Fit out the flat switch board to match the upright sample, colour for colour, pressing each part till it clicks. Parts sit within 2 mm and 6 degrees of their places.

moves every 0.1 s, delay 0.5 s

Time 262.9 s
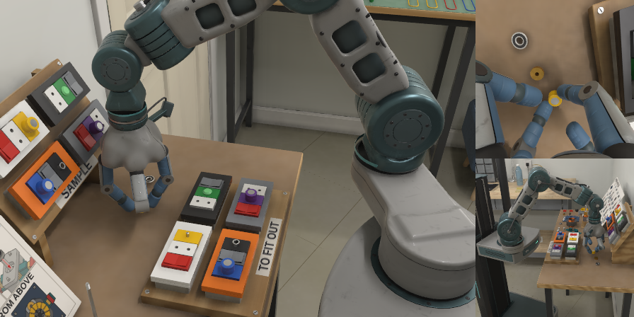C536 R456648414500600500524500403048t500467629i518500660m500534627r482500660e519551416

R524486472499516500500
R519491478499511499500
R513498485500505499500
R507503492
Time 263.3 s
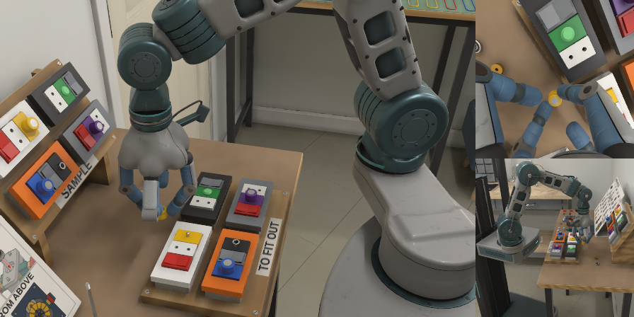C536 R467640400499600501497501400048t500467629i518500660m500534627r482500660e531545412

hold
R501500499
hold
hold
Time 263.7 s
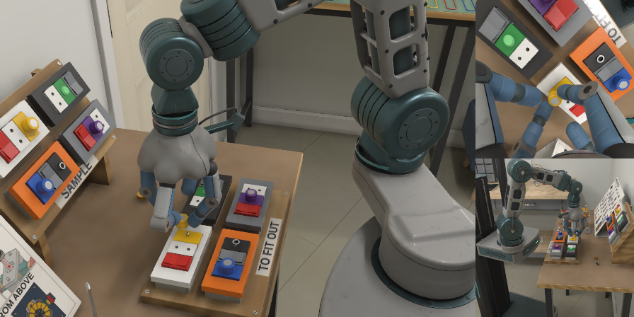C536 R476635390499600500478500403048t500467629i518500660m500534627r482500660e540542410

R500502500
R500504500
R500505500
R500505500
R500505500
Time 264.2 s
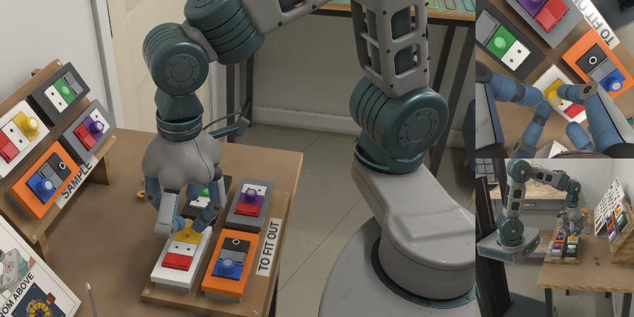C536 R478636388500600501477500403048t500467629i518500660m500534627r482500660e540541410

R500504500
hold
hold
hold
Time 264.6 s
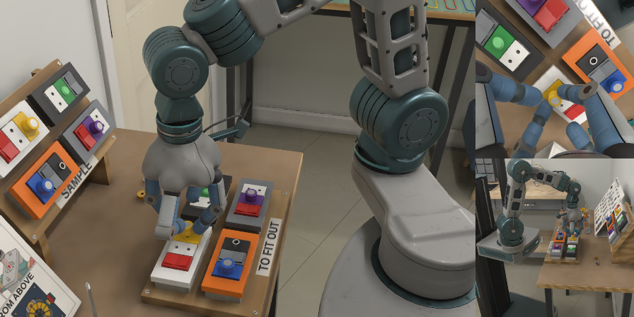C536 R478637388500600500478500403048t500467629i518500660m500534627r482500660e540542410

Ri504500500r496500500
Ri503500500r497500500
Ri503500500r497500500
Ri502500500r498500500
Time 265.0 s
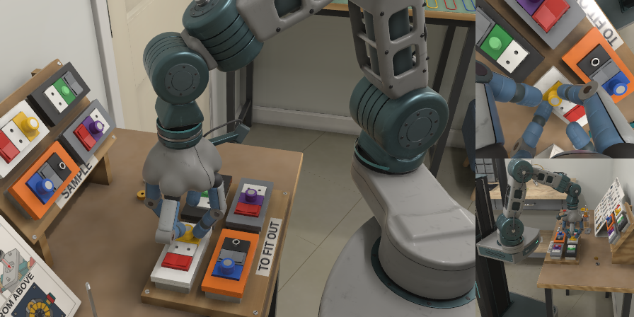C536 R478639388500600500478500403048t500467629i518500660m500534627r482500660e539542409

Ri503500500r497500500
Ri503500500r497500500
hold
Ri501500499r499500499
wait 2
R500492500i499500498r502500498
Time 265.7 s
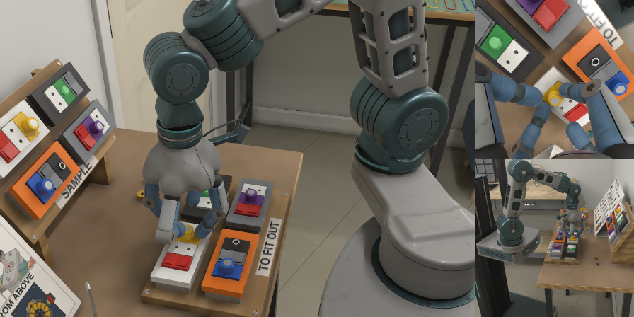C536 R478639388500600500478500403048t500467629i522500660m500534627r478500660e539542410

R499484500
R492487502i499500499
R485495504
R485501503
R490503502
R496506501
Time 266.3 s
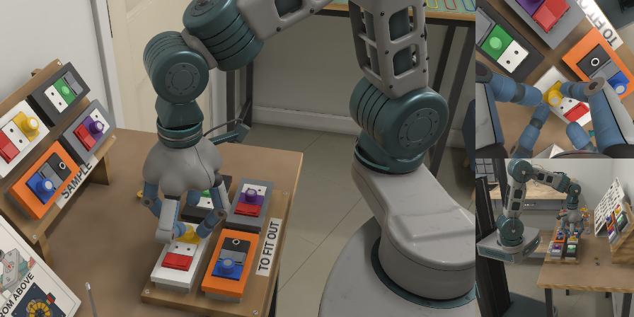C536 R478638388500600500478500403048t500467629i523500659m500534627r477500659e539542410

R499509501
R501510500
R501510500
R500509500i502500502
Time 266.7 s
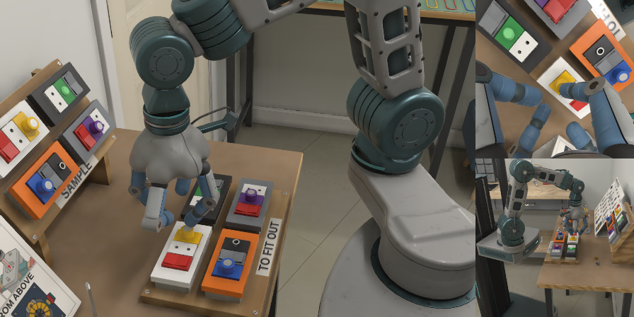C536 R473634389500600500477500403048t500467629i522500658m500534627r478500657e537542410

Ri504500504
Ri504500504
hold
Ri505500504
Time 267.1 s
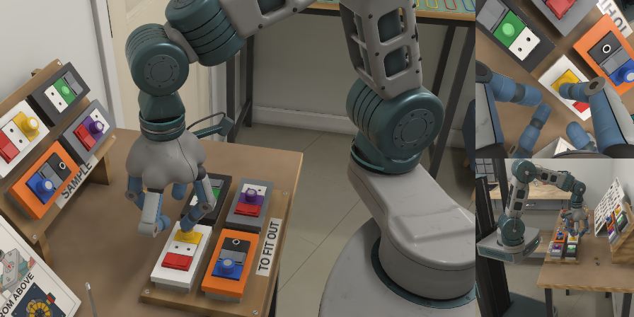C536 R472637390500600500478500403048t500467629i521500656m500534627r478500657e535542409

R498504500i506500504
R498498500i507500504
R501492500500500501500i508500504
R506488499i509500504
R514482498i502500501
R524476496i497500498
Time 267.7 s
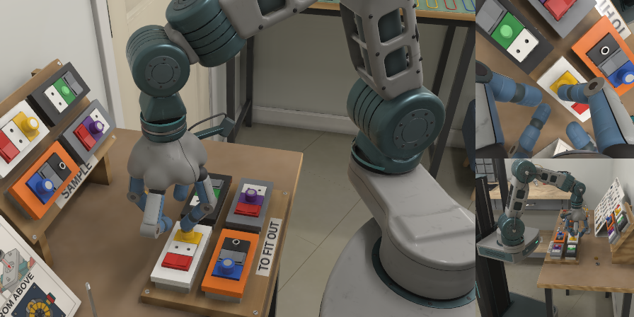C536 R473637389501600500478500403048t500467629i519500656m500534627r478500657e535543409

R532471494
R536469493i496500498
R534471493
R529474494e529498506
